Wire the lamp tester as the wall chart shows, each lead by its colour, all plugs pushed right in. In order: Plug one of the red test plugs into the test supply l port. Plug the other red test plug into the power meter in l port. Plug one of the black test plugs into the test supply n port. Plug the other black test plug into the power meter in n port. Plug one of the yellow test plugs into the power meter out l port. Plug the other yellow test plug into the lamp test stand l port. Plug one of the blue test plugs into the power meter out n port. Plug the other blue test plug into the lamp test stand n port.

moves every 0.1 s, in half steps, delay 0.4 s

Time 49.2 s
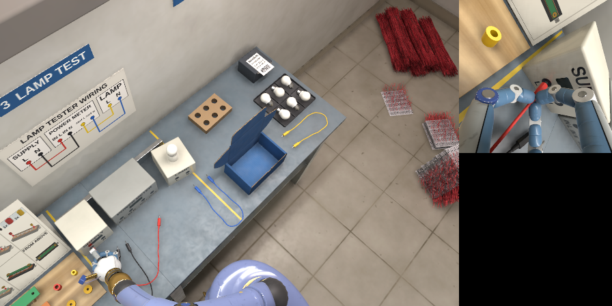C564 R403851314442559556539460583005t500490633i508504631m489505632e489754256

R497500508t500496500i506503502m499503500
R500502504t500491500i511506502m494505501
R502502501t500490501i511506502m493506501
R507500493i507504501m494504501
R509496489
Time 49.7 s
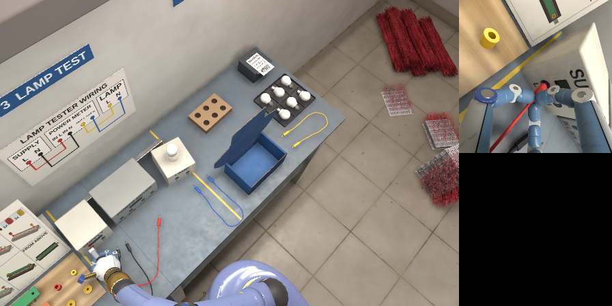C564 R402851315442559556539460583005t500489632i507504630m489505632e489754257

R507496493
hold
Rt500501500
hold
Rt500502500i498499500m501499500
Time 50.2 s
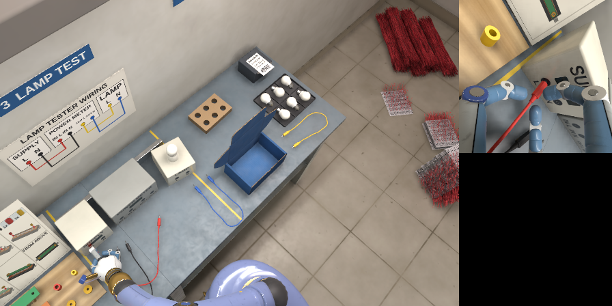C564 R404850314442559556540460583026t500478633i518510633m482511633e489753256

R499504502t500505500i496498500m504498500
R498508506i496498500
R498506506t500504500i495498500m504498500
Rt500504500i496498500m504497500
Rt500504500i496497500m504497500
Rt500504500i496497500m504497500
R499500502t500504500i500500499m505498500
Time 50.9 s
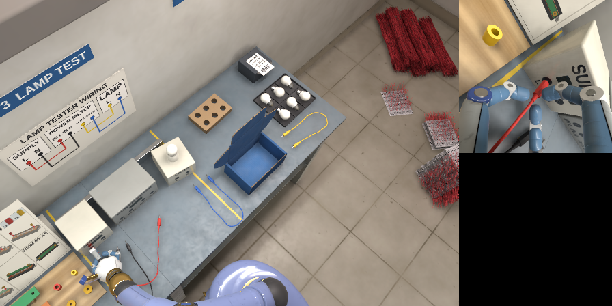C564 R403851315442559556540460583018t500483633i515508633m485509633e489754257

R499500502t500499500m505498500
R498498503t500499500m502499500
R497496505t500505496i492495495m507496494
R494496506t500512492i486491490m512493488
R493496507t500510494i488493492m511493490
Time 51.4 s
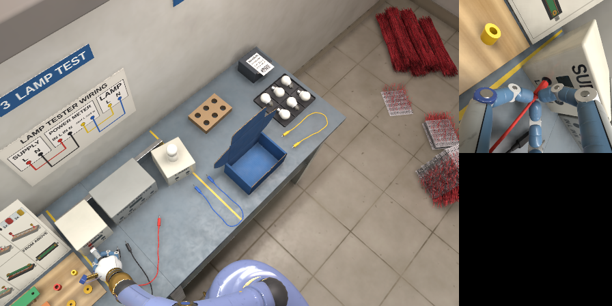C564 R403851315442559556540460583008t500489633i511507633m490505633e489754257

R488498511t500512492i486492490m514492487
R486498515t500513492i486491489m517491485
R488498516t500514491i487492489m520490482
R491498511t500514490i488492490m521489481
R497498505t500510493i492495494m517491485
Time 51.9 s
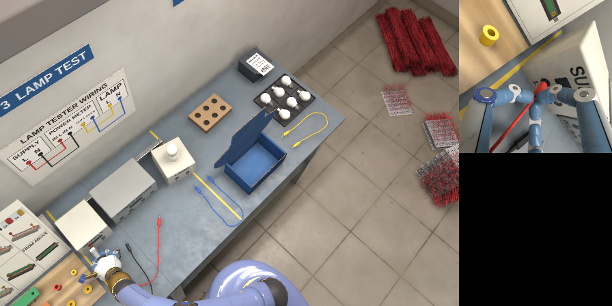C564 R403851315442559556539460583005t500489632i508505630m490505633e488754257

R500498500t500500498i503501501m505498494
R504500498t500491501i512507505m494504499
R505500496t500489502i514508506m492506500
R508498491t500490502m490506502
R509496489t500496501m495503501
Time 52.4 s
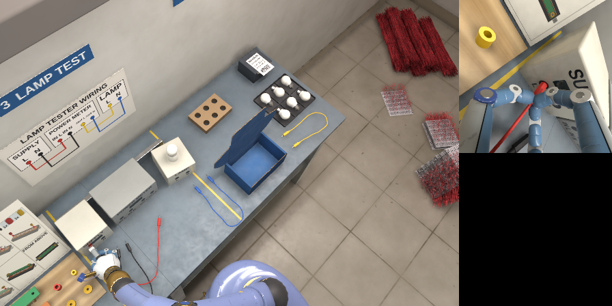C564 R402851316442559556539460583002t500489631i504503627m490505633e488754257

R509498494i502501500
R504500498t500501500
hold
hold
R512486496500502500500
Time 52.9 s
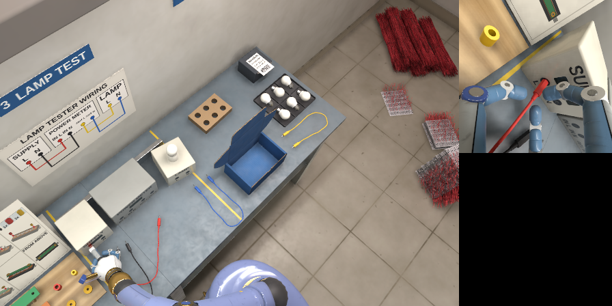C564 R404850314442559556540460583027t500478633i518510633m482511632e489753257

R528472494499504497500e526478481
R548470500496512495500e532472480
R561474513494524494500e534466495
R575478527489534491500
R591484537483542489500
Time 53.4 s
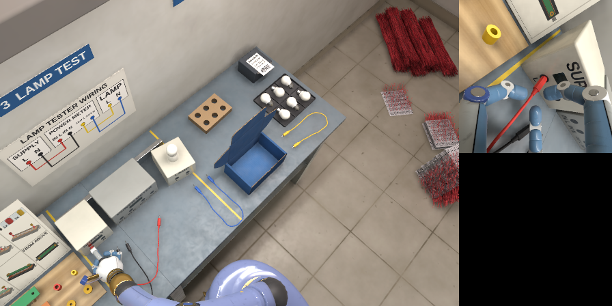C564 R407847313443560557540460582026t500479633i518510632m482511633e492750255

R598488544481548488500
R599490549479552489500
R595494549478550490500
R588496544481544493500e525480542
R576498541484536495500e521486530
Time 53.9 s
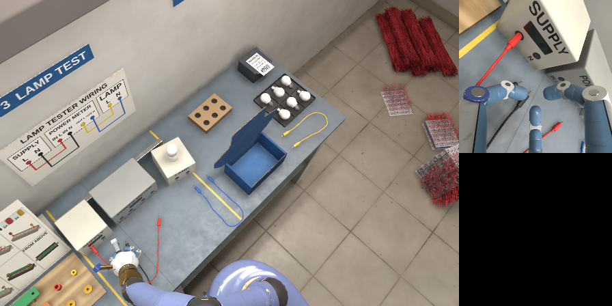C564 R429842321468570564563465570026t500479633i518510632m481511633e502739262

R563502538488526497500
R548510536492516497500
R531514529497508498500
R515510517
hold
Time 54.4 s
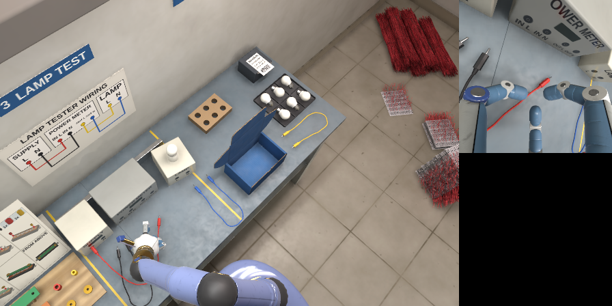C564 R452841333494581558583471548026t500479633i518510632m481511633e509733274

hold
hold
R499516513
R497534527500502500500
R496544533
R496546533
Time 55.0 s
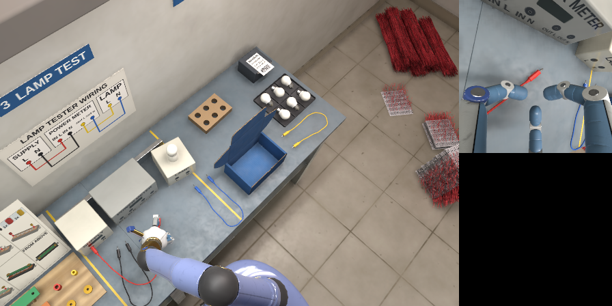C564 R456843337497582557584471546026t500479633i518510632m481511633e509733276

R498542529
R498536522
R499528513
R500520507
R501510503
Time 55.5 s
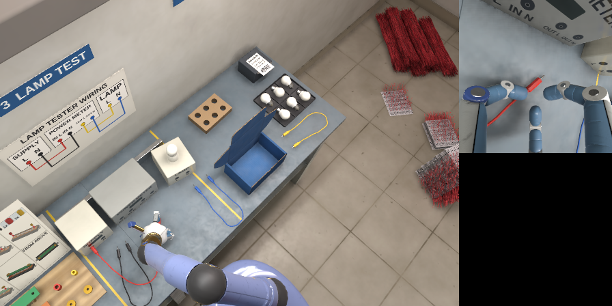C564 R455854345498582557585471545026t500479633i518510632m481511633e499741279

hold
R501506503
Rm500499501
Rt500502501i498499500m501498501
Rt500508500i493496500m506496500
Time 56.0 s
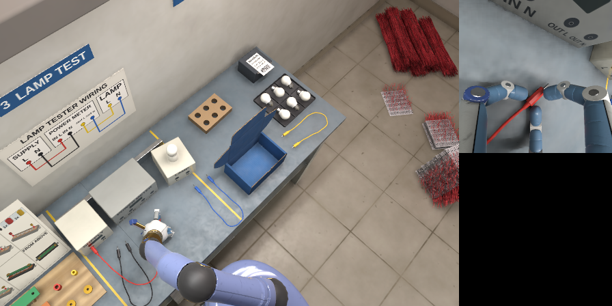C564 R455859347497582557585472545026t500480632i518510632m482511632e496743280

R501508503t500503500i497498500m503498500
Rt500503499i496498498m504497498
Rt500504498i494497496m506495496
Rt500505497i493496495m507494495
Ri495497497m505496497
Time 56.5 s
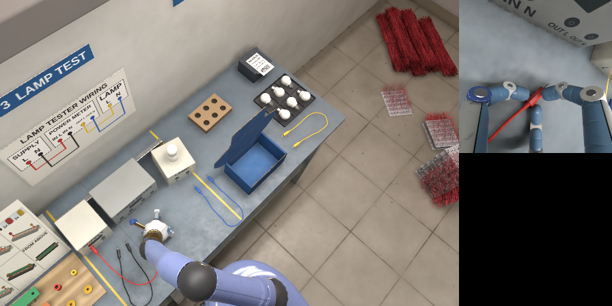C564 R455859347497582557585472545017t500484632i514508633m486510632e496743280

Rt500505498i497498499m504495497
Rm504495497
hold
hold
R503496502e498500492
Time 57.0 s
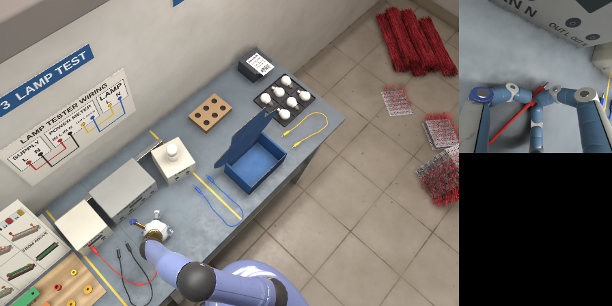C564 R455859347497582557585472545009t500486631i508505628m489508631e495743280

R503486502i500500501m504494496
R500476500i501501502m503494497
R500470500t500503498i502502502m502495498
R499464497
R499464497i501501501m502495497
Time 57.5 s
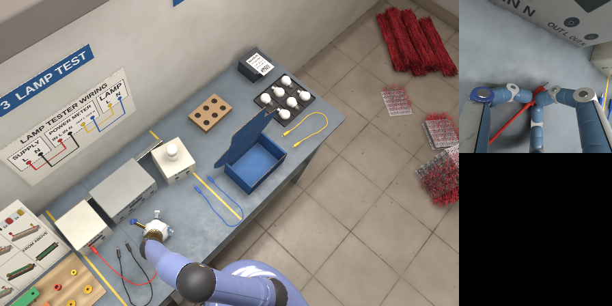C564 R455858347497582557585471545008t500486632i507504628m489509631e496743279

R499478497t500502499i501500500m501496498
Ri501500500
R500498500
hold
Rm502497498
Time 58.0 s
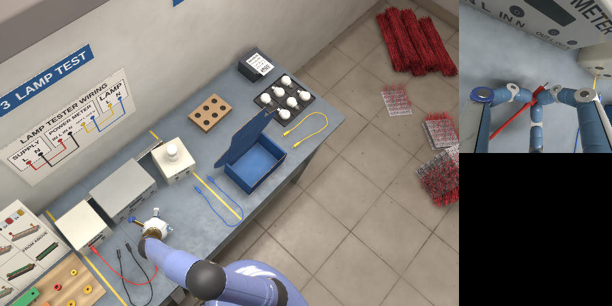C564 R455850347497582557585471545010t500486632i509506630m488508632e502738280

hold
R493494496500498500500
R481484488500492500500
R473482483500482500500
R468488480500466500500
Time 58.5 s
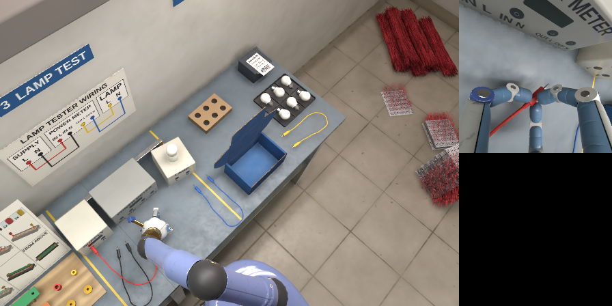C564 R455850347497582557585471545010t500486632i510506630m488508632e502738280

R468496480500456500500
R470498481502454501500
R471500482502454501500m503497497
R471502482499454502500t500503498i499499499m504496497e506496494
R469502482499452502500i498499498m505496496
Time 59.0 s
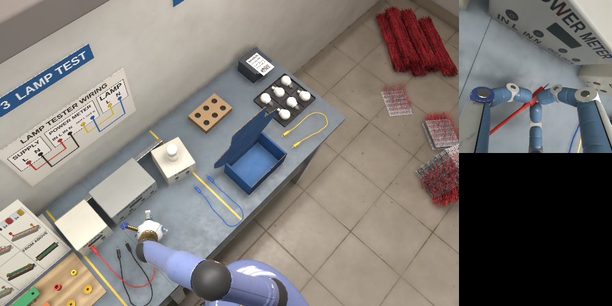C564 R447846342484582555571471564010t500486632i510506630m488508632e505736280

R465504485502454501500t500504497i497498498m505495496
R466510490500464500500t500505497m506495495
R467516496500480500500t500504497i499500500m504495496
R476512501i499500500m505494495
R487504501499498502500t500503498i501501501m503495497
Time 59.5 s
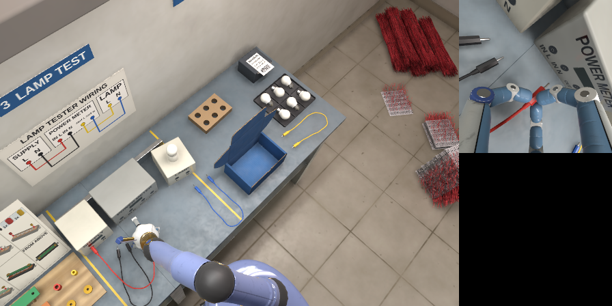C564 R436848336460581542534470589009t500486632i508504628m489508631e506735278

hold
hold
hold
R487500513500506500500
R475500524500510500500
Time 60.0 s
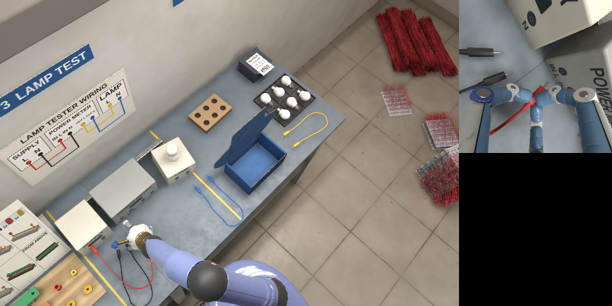C564 R432850336457581539529471591009t500486632i508505629m489508631e502738279

R474500526498510499500
R481500519498508499500
R489500514500506500500
R492500509
R496502507
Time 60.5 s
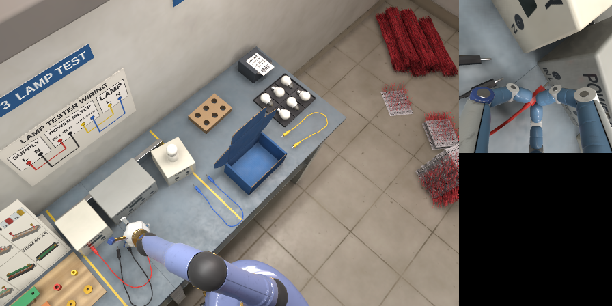C564 R428850340460582541534471590009t500486632i508505629m489508631e502739288

R498504506
R500504504
R500502504
R498500503
R496498502
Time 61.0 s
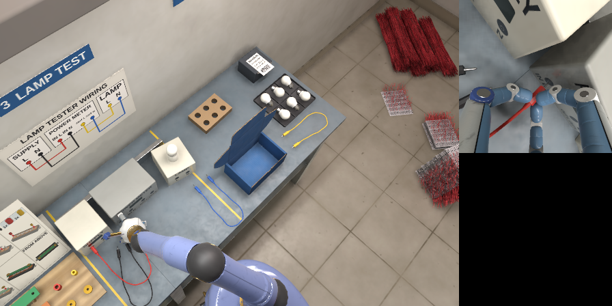C564 R426851343461582543536471589009t500486632i508505629m489508631e501740291

R496498502
Rm504495496
Rt500504497i500499500m505494495
R499500502t500505497m506494495
Rt500507496i499498499m508493493
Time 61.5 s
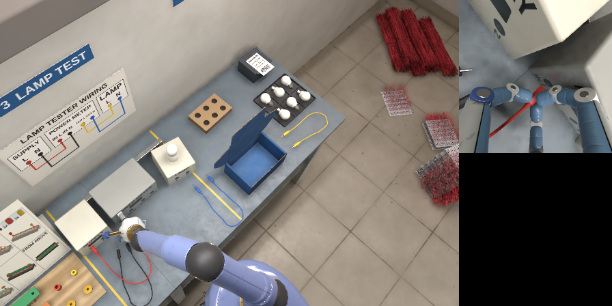C564 R426851343461582543536471589009t500486632i507505629m488508632e500741291

R495500504502498501500t500511493i493495495m513490488
R492498505505498503500t500514490i490493492m517488484
R492498505505500503500i492495494
R494498506504500505500t500516489i495497499m518486483
Ri501500505m517484483
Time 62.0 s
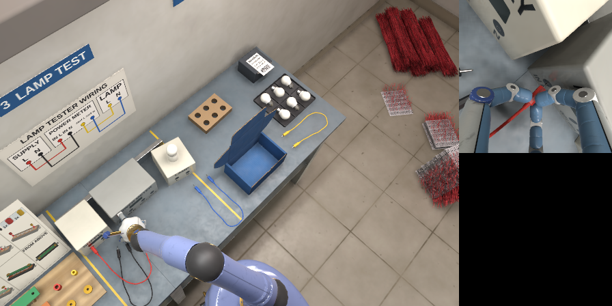C564 R425851344460581543536471588007t500486632i505503627m489508631e500741290

Rt500515488i502501506m516484482
Rt500514489i503502507m515484483
Rt500513489i506503508m513484484
Rt500510493i505503507m510488489
Rt500504497i501501502m504496496
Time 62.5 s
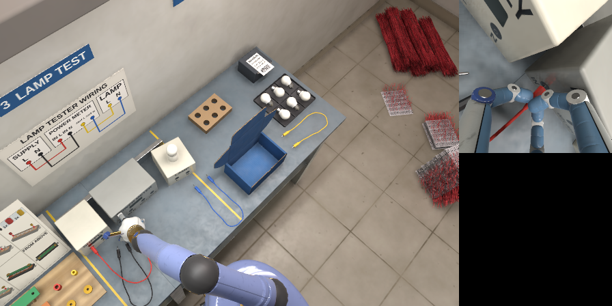C564 R425851344458579545537469588002t500487632i499499622m491509632e497742284

R499500502t500499500i501500500m500501500
R500502500502500501500i501500500m499501500
R503506499503500502500t500498500i502501500m499501500
R507512497505500503500t500497500i503501500m498501500
R503502495507498507500t500494500i508504503m495502500e453560377
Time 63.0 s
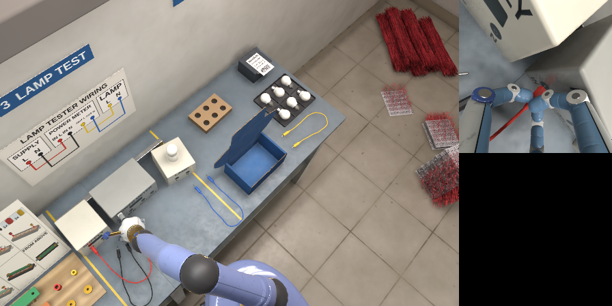C564 R425851344458579545537469588003t500487632i499500623m490510632e497742284

R500494493509498508500t500495500i513508508m496500500e464562389
R500494493511498509500t500498500i516510510
R503500492512498510500i509506507m498498501
R503500492512498510500t500501500
R504500493512498510500
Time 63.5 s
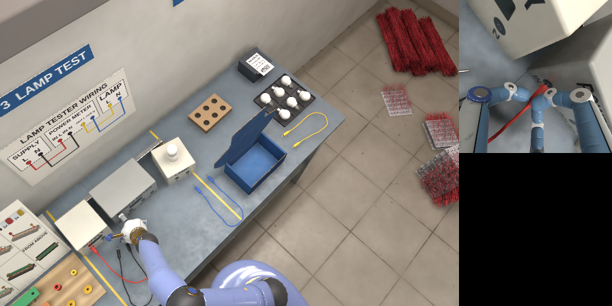C564 R426851344454575548537467587014t500481633i507503625m486511632e488753260

R505502496512496510500
R503502495512496510500
R502502497510498511500
R503500499507500507500
R500500500503500502500
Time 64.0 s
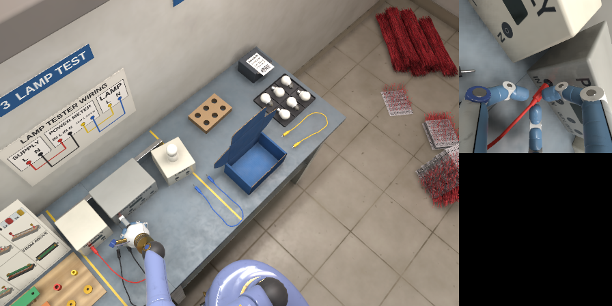C564 R426851342446564554538462584021t500481633i516509632m484509633e484769242

hold
hold
R503504502t500503500i498499500m503498500
R507508504t500506500i496498500m505497500
Ri496498500
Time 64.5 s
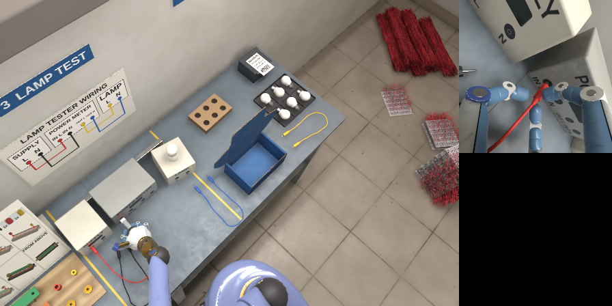C564 R426851342442559557540459582021t500481633i516509632m484509633e483777237

Rt500504500i496497500m505497499
Rt500504500i501500500m505497500
Rt500504500m505497500
R499498502t500504500m500500499
R498496503t500503498i493497497m506497496
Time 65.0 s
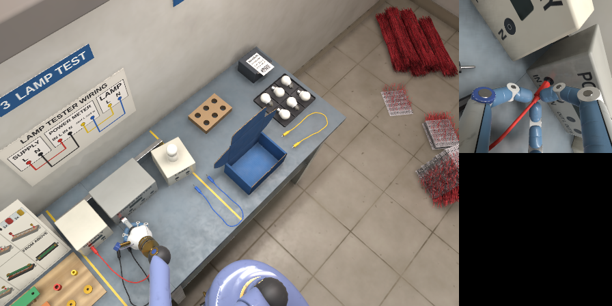C564 R427852342442559557540459582011t500487633i513507633m489506633e482778237

R497496505t500510492i484491489m515491487
R496496507t500515487i478488481m522487479
R492496509t500517486i478487480m523487477
R488498511t500516487i480489483
R486498515i484491487m522487479
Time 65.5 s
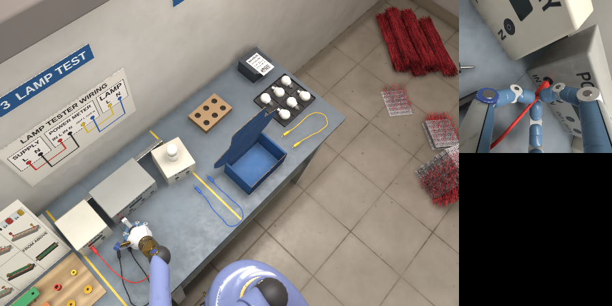C564 R427851342442559557540459582006t500491632i511506632m491505632e482778237

R483498515
hold
hold
R495500504t500510492i490494493m516491486
R499500502t500498498i502501501m502499496
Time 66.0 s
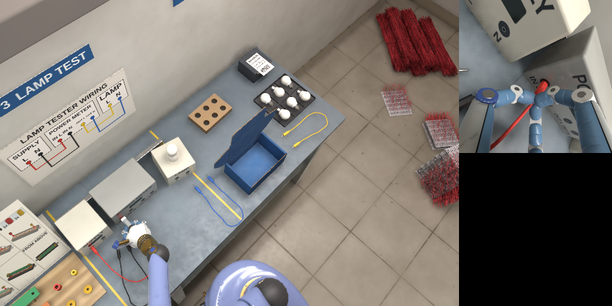C564 R426851344443559557540459582001t500491631i506503627m491505632e482777239

R501500498t500489501i511507505m492505500
R503500495t500488501i514508505m490507501
R508498491t500490502m489506502
R511498490t500497500i505503501m495503501
R508498495
